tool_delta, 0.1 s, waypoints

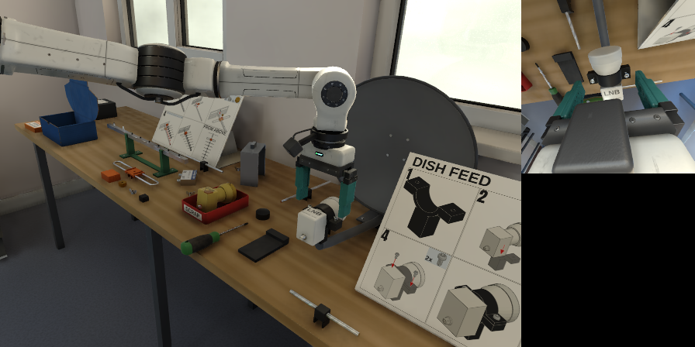R 133 355 692, 0 100 0, 71 0 -70, 94. Base. Camera 526, 1 39 92, 100 -2 0

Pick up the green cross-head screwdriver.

R466445458500500500466
